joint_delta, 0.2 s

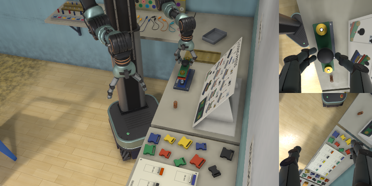R joints 45 -8 67 -6 -112 -87, 620 -170 322, 0 0 -100, 0 100 0, 126, tips 0 -75 146, 12 74 147, -12 74 147. L joints -20 2 117 2 -98 -138, 309 244 135, 0 0 -100, 76 65 0, 47, tips 0 33 145, 12 -31 147, -12 -32 147. Torso joints 900. Base. Camera 1472 -334 1102, -71 18 -68, 31 95 -8

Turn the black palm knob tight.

Ri500500500m500500500 L502494499491497766501t500500500i500499500m500499500 B500500500
